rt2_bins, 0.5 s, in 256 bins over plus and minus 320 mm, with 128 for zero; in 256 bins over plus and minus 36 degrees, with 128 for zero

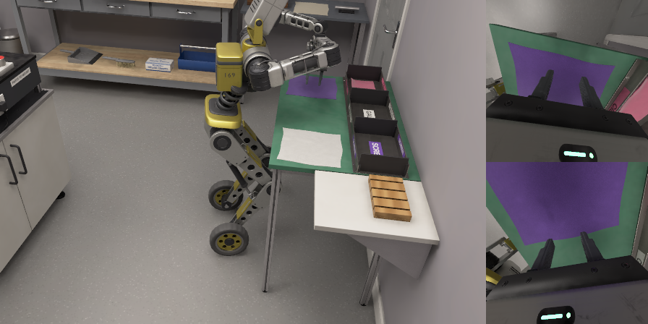R 359 122 71, 0 0 -100, 97 -25 0, 51. L 411 316 71, 0 0 -100, 97 -25 0, 51. Base. Camera -184 -1840 1002, 9 81 -58, 100 -8 4

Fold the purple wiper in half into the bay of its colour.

0 128 128 119 128 128 129 137 128 128 119 128 128 128 138 128 128 128
